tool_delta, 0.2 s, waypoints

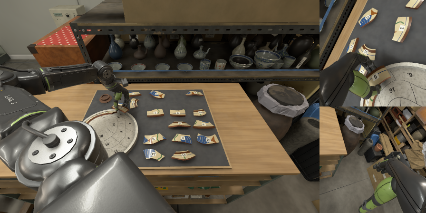R 470 229 -114, 0 100 0, 71 0 70, 96, tips 15 -12 123, 21 106 124, 4 106 125, -13 107 122, -28 104 102. L -203 515 497, -16 92 -35, -45 -38 -81, 38, tips 15 -20 124, 24 -73 125, 6 -72 125, -10 -42 56, -22 -41 51. Base. Head 46 46. Camera 592, 0 72 70, 100 0 0

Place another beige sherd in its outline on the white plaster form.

R500500500 L500501500500500500485t501490498i499506498m500506498r500500500l501501501 B501500500 E499500
